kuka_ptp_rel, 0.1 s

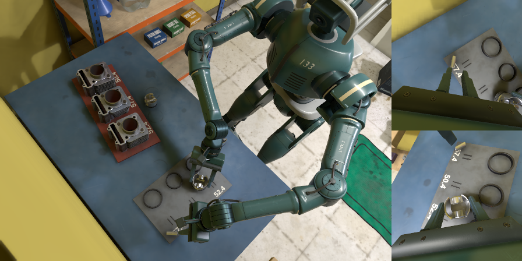R joints 87 -1 -105 76 -114 47 46, 530 157 852, 41 41 -82, 69 -72 -1, 56. L joints 88 37 -100 58 -79 56 -14, 666 266 872, 35 -23 -91, -55 -84 0, 24. Torso joints 349. Base. Camera 834 380 1866, -34 -35 -87, -85 51 13

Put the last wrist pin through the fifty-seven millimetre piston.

R: PTP_REL {A1 0.97, A2 4.23, A3 1.16, A4 2.47, A5 5.85, A6 -0.86, A7 -10.20}
R: GRIP(46.6)
L: PTP_REL {A1 -0.42, A2 -1.10, A3 0.33, A4 -2.19, A5 0.58, A6 0.38, A7 -1.09}
